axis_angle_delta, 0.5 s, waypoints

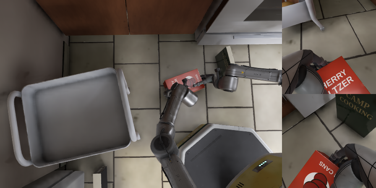R 491 -242 133, 46 65 -60, 4 -69 -72, 104, tips 9 -10 133, 25 116 134, 7 117 134, -11 114 131. L 541 -115 120, 11 -55 -83, -44 -78 46, 104, tips 9 10 133, 25 -115 134, 7 -116 135, -11 -114 131. Camera 506 192 1480, 10 -8 -99, -63 -78 0

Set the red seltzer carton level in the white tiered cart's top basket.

right position: 0.4 1.7 0.1; rotation: 0.90 -0.35 0.26 3.6; gripper: 9.4; thumb: 0.0 0.0 0.0; index: -0.1 -1.6 0.4; middle: -0.1 -1.9 0.4; ring: 0.0 -0.6 0.1
left position: -0.8 -2.0 0.2; rotation: -0.85 0.34 -0.40 3.4; gripper: 9.3; thumb: 0.0 0.0 0.0; index: -0.1 2.1 0.5; middle: 0.0 2.1 0.1; ring: 0.1 1.0 0.2
